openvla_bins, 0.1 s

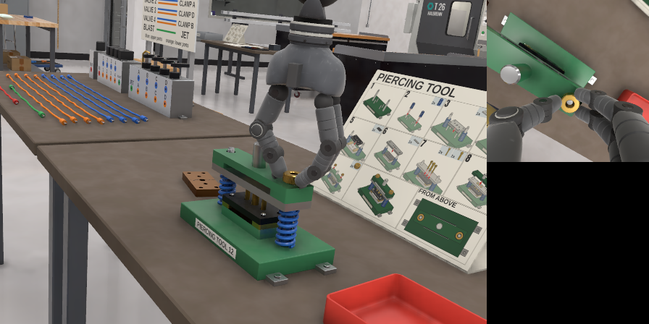R 71 9 787, -11 96 27, 88 22 -42, 19, tips 0 -21 176, 15 19 178, -15 22 178. Base. Camera 360, 10 -96 -27

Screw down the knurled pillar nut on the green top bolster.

128 128 128 124 164 138 5 128 129 128 128 128 128 128 127 128 128 128 128
